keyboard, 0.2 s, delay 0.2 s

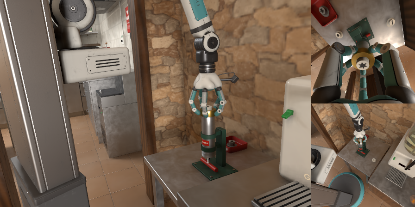R 181 250 801, 0 100 0, -87 0 -50, 53, tips 0 -35 146, 33 -11 147, 20 28 146, -20 28 146, -33 -11 146. Base. Camera 1224, -2 25 97, 100 8 0

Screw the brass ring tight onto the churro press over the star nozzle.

> q7 z2 thumb 0 -2 1 index 2 -1 1 middle 1 2 1 ring -1 1 1 little -2 -1 0
